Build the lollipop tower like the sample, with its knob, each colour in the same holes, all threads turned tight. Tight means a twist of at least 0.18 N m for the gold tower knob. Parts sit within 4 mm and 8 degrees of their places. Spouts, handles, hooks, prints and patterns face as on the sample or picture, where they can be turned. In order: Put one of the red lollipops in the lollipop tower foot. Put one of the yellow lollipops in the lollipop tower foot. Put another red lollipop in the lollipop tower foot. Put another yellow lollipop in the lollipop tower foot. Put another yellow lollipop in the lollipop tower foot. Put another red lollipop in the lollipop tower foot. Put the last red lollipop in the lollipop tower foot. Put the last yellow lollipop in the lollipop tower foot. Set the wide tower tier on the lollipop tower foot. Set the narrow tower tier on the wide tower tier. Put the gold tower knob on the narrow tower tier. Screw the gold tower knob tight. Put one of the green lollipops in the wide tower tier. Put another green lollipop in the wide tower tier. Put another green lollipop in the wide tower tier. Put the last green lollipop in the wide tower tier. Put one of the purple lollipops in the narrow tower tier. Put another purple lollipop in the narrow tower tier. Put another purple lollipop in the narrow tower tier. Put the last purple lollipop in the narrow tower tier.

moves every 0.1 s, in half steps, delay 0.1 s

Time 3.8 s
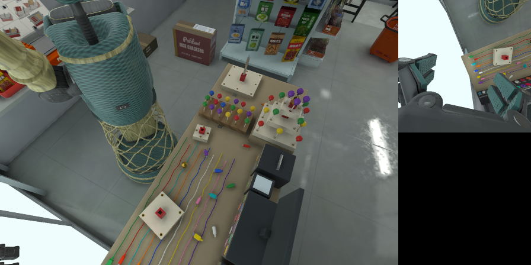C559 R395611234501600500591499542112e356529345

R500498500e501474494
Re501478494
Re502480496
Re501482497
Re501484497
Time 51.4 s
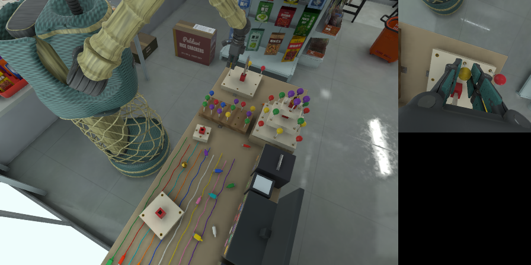C559 R549690482495600502545501590023e480553427

R497510499
R497510499
R497510499
R500510500
R500510500
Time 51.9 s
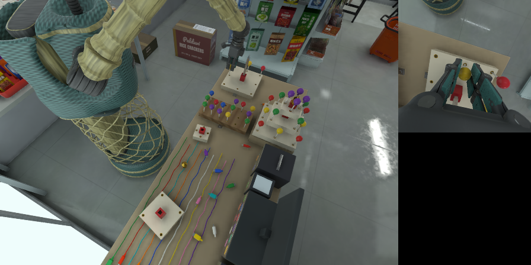C559 R548693482495600502545501589023e480555427

R498510501
hold
R500500500
R500500500
hold
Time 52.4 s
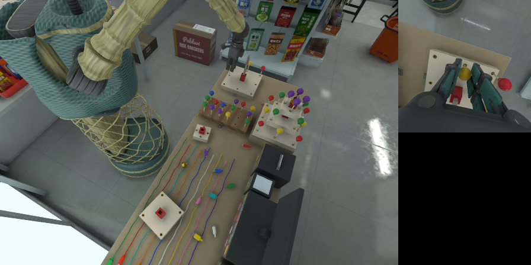C559 R548694482495600501545501590023e481555428

hold
hold
hold
R500500500500500500511
hold
hold
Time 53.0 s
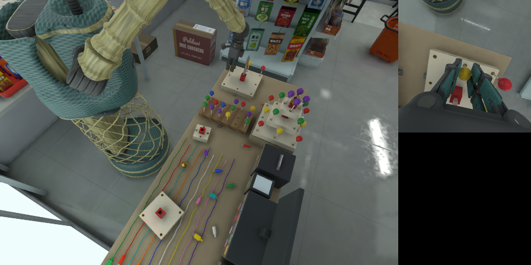C559 R548694482495600502545501589025e481555428

hold
R498496501
R498486501
R499474498
R500464496
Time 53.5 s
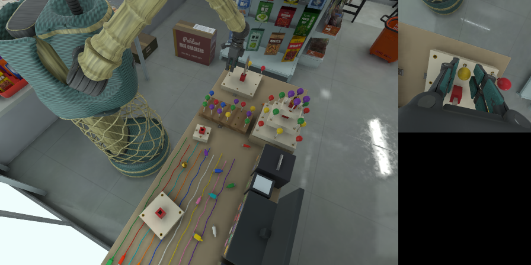C559 R548693482495600502545501590035e480555427

R498460489
R495466470
R495474451
R495482439
R491490433499500498500
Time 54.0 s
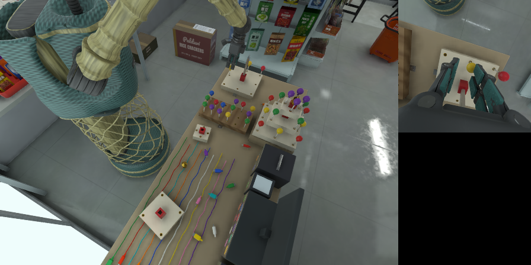C559 R547684476495600502545501589035e476548422

R489496419e489476448
R487498404e491478437
R489498396499500498500e489478434
R488498394
R486498395
